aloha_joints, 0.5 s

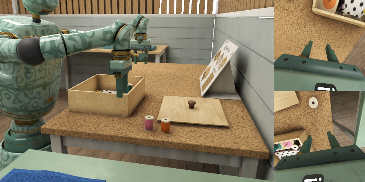R joints 108 34 -83 72 132 -124 80, 630 -248 938, 1 -1 -100, 1 -100 1, 52. L joints 106 41 -74 86 140 -135 6, 581 249 962, 0 0 -100, -100 0 0, 46. Torso joints 201. Base. Camera 894 -1075 1202, -23 93 -29, 97 24 0
[1.842, 0.713, -1.293, 1.505, 2.441, -2.363, 0.104, 0.41, 1.892, 0.601, -1.449, 1.248, 2.310, -2.160, 1.393, 0.47, 0.201, 0.000, 0.000, 0.000]

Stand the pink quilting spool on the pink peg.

[1.842, 0.714, -1.293, 1.507, 2.442, -2.363, 0.105, 0.41, 1.892, 0.602, -1.449, 1.250, 2.311, -2.160, 1.394, 0.47, 0.201, 0.042, 0.000, -0.001]
